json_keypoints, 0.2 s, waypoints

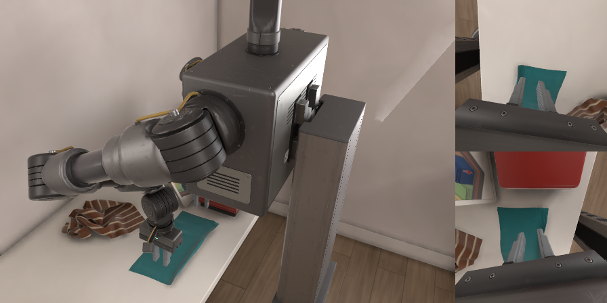R 284 -154 104, 1 0 -100, -97 -25 -1, 25. L 275 95 90, 6 0 -100, 100 -1 6, 25. Base. Camera -228 745 977, 36 -76 -54, -90 -44 2
{"right": {"points": [282.9, -154.3, 223.7, 305.8, -148.8, 103.9, 262.1, -159.8, 103.5]}, "left": {"points": [268.1, 95.0, 209.8, 297.1, 94.8, 91.2, 252.4, 95.3, 88.7]}, "base": [0.0, 0.0, 0.000]}

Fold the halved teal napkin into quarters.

{"right": {"points": [298.0, -125.6, 230.8, 316.7, -112.9, 110.8, 279.3, -138.1, 110.8]}, "left": {"points": [314.9, 115.0, 235.6, 337.3, 113.2, 115.6, 292.7, 117.8, 115.6]}, "base": [-0.1, 0.0, 0.000]}
